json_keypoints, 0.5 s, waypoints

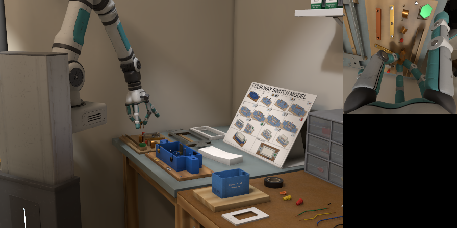R 459 -55 92, 8 -15 -99, -13 98 -16, 11, tips 0 -14 146, 100 -33 140, 9 12 147, -7 10 146, -100 -32 140. Base. Camera -1103 -1153 521, 84 51 -20, 52 -86 -1
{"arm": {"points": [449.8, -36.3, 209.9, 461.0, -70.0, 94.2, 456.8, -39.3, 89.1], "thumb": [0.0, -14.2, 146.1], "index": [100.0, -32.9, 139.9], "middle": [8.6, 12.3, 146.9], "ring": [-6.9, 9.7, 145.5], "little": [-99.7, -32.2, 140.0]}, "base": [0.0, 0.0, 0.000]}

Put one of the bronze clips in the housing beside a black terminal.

{"arm": {"points": [393.0, -140.0, 210.2, 387.1, -167.2, 93.1, 392.3, -148.1, 90.1], "thumb": [0.0, -7.8, 142.7], "index": [100.1, -32.6, 140.1], "middle": [4.5, 3.4, 141.8], "ring": [-3.1, 6.8, 143.6], "little": [-96.5, -31.4, 141.8]}, "base": [0.3, 0.1, 0.000]}
